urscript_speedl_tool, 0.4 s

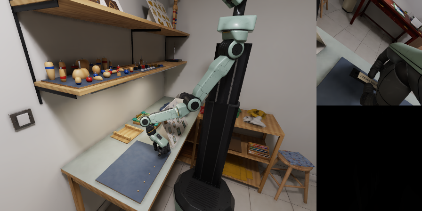R 41 699 832, 0 100 -1, 90 0 -44, 4, tips 22 38 128, 24 71 131, 8 53 79, -13 50 71. Base. Camera 741, 1 38 93, 100 -3 0

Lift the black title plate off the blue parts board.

speedl(in_tool([-0.061, -0.060, -0.085, 0.00, 0.00, 0.00]), a=5)
rq_move(255)
set_thumb([0.000, 0.000, 0.000])
set_index([0.000, 0.000, 0.000])
set_middle([0.000, 0.001, -0.007])
set_ring([0.000, 0.002, -0.006])
set_base([0.000, 0.000, 0.000])
